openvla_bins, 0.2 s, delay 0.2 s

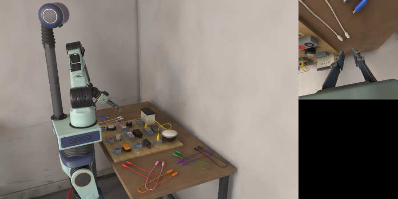R -232 63 2093, 70 51 50, -40 -31 87, 30. Base. Camera 873, -1 -94 -35

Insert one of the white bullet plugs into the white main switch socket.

128 136 130 129 119 123 55 128 128 128
